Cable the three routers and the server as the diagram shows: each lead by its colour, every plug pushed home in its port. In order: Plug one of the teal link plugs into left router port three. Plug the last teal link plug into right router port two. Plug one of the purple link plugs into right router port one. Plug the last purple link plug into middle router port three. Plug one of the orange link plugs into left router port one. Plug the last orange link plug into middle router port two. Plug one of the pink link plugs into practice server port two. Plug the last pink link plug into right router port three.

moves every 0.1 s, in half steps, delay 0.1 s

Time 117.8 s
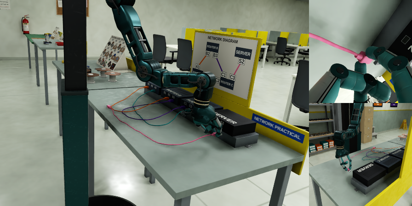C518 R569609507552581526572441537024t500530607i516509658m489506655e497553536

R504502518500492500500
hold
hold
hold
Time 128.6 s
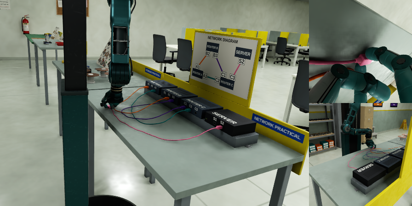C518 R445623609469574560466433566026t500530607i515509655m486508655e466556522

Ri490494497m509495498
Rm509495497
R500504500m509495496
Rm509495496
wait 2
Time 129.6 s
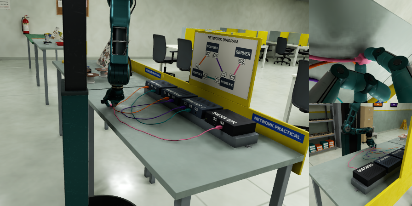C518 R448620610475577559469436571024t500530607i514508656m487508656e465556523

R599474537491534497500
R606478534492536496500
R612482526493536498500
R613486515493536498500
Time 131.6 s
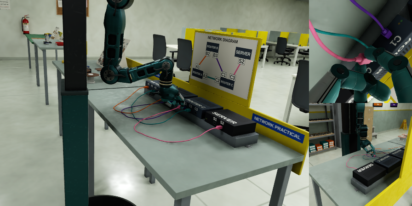C518 R538602566554573541559432543024t500530607i514508656m487508656e453565561

R534504463497524499500
R525508485496518501500
R514506497
hold
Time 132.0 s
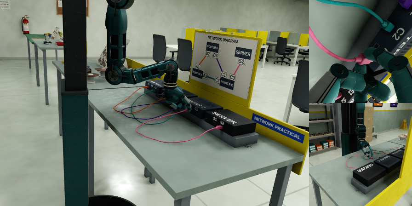C518 R544603559560574531566433534024t500530607i514508656m487508656e459565561

hold
hold
R503518509499500503500
R509532520496500506500
R516530524
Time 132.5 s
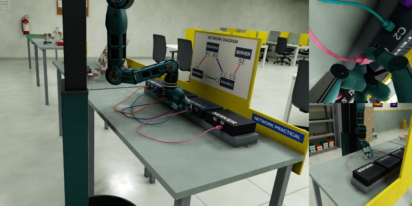C518 R545604560559574530566433534024t500530607i514508656m487508656e459565560

R521516520
R521508514
R518502511500498500500
R518500509
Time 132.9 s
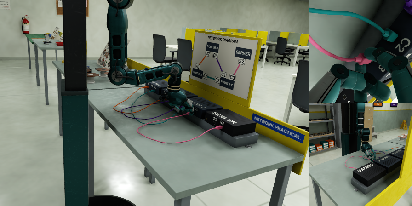C518 R549609564558576529567435536024t500530607i514508656m487508656e462565560

R517498507
R516500510
R518500511
R520500510500500500500
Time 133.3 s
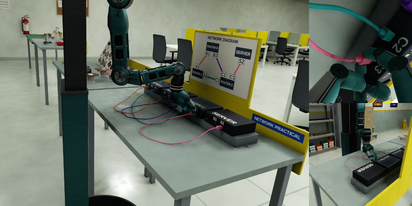C518 R552609565558576529567435536024t500530607i513508656m487508656e466565560

R520500510
R520500510
R518500509
hold
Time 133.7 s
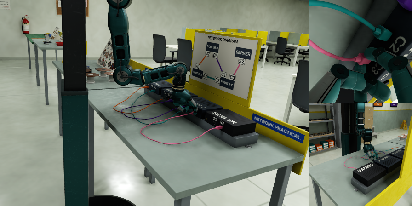C518 R554609567557577529568436536023t500530607i513508656m487507655e468565560

hold
R505500503
R496500499
R496500499
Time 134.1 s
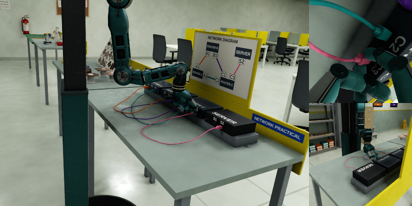C518 R554609566557577529568436536024t500530607i513508656m487508656e468565560

hold
R497500499
hold
Ri508505501m492505501
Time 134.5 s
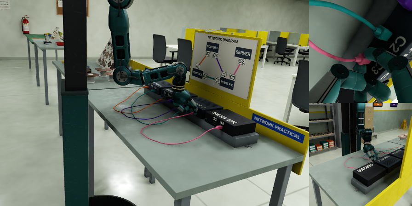C518 R553609566558576529567435536024t500530607i513508656m487508656e467565560

Ri506504500m494504500
Ri506504499m494504499
Ri506504499m494504499
Ri505503499m495503499
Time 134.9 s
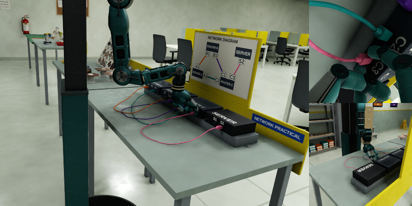C518 R553609566558576529567435536032t500530607i519511656m481511656e467565560

Ri504502498m497502498
Ri501501498
hold
Ri500500499
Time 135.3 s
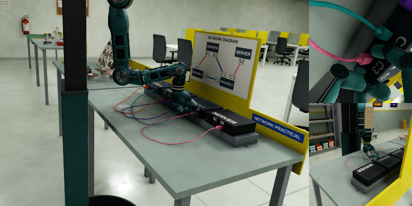C518 R553609566558576529567435536039t500530607i523513653m477513653e467565560

Rm500500499
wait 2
R487486494t500487521i494496500m506496500
R470472485501500497500t500450544i499499500m501499500
R449460475504500492500t500444540i504503500m495503500
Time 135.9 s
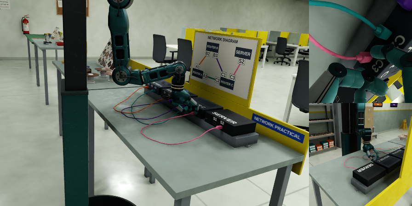C518 R551607565558576529567435536030t500523620i521512653m479512653e466565560

R437456468506500487500t500453522i511506500m489507500
R427454463508500485500t500473505i514508500m485508500
R424456460509500482500t500479501i516509500m484509500
R429460463509500482500t500481500i516509500m484509500
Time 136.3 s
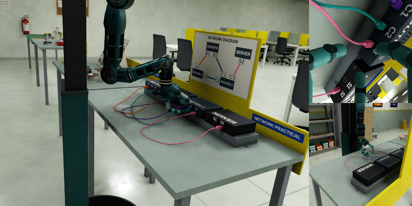C518 R538598558564570533561428533056t500465652i532518653m468519653e453565562

R436464466508500485500t500479500i516509499m484509500
R449472475506500487500t500480500i516509499m484509500
R462478481505500490500t500481500i516509500m484509500
R480488490t500485500i516510500m484509500
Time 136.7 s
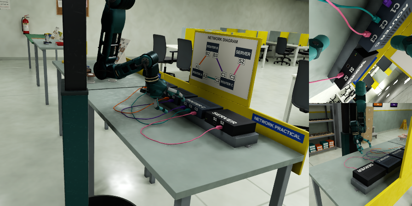C518 R526591552571560537553420529104t500439653i551530653m448530653e444563571

Rt500484500i516509500m484509499
Rt500485500i514508499m487508499
R502500499
Rt500496500
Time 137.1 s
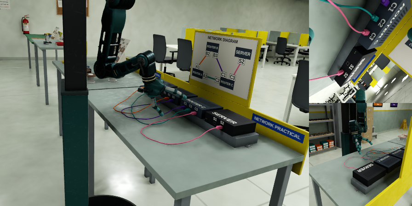C518 R524590551572559537552419528147t500418653i571541652m429541652e443562574

Rt500498500
Rt500499500
hold
Rt500501500
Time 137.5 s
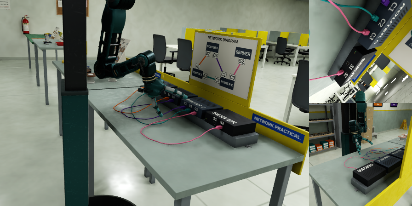C518 R524590551572559537552419528148t500415653i573542652m427542652e443562574

hold
hold
hold
hold
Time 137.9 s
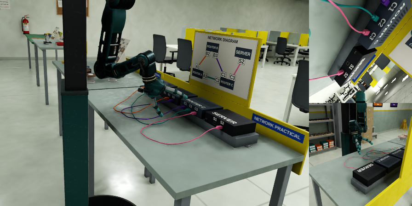C518 R525590551572559537552419528148t500416653i573542652m427542652e443562574

hold
hold
hold
hold
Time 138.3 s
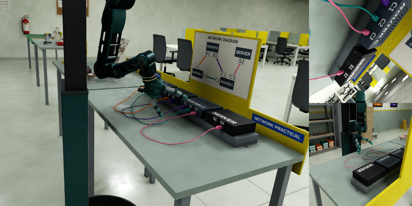C518 R525590551572559537552419528148t500416653i573542652m427542652e443562574

done
